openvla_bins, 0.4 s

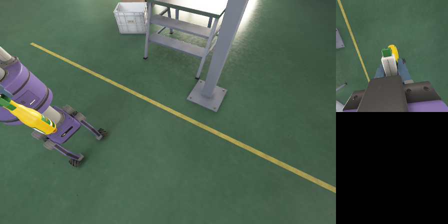R -479 -39 395, 17 60 78, -53 72 -44, 32. Base. Camera 1442, -3 -53 -85

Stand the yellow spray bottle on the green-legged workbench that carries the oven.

128 129 128 128 128 128 0 142 118 127
